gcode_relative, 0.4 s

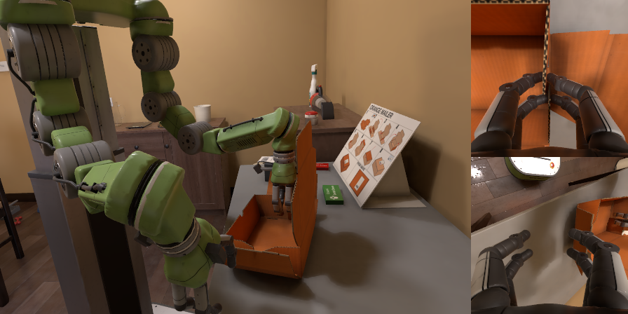R 476 -306 909, 1 51 -86, 3 86 51, 60, tips 18 -38 146, 18 38 146, -18 38 147, -18 -38 146. L 508 120 838, 1 0 -100, 2 100 0, 0, tips 18 1 144, 18 -14 148, -18 -7 140, -18 7 139. Base. Camera 685 -691 1255, -36 89 -29, 93 35 -7

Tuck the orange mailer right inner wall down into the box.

T1 G91 G1 X0.7 Y27.2 Z-37.3 A2.2 B0.0 C-0.2 S59.7
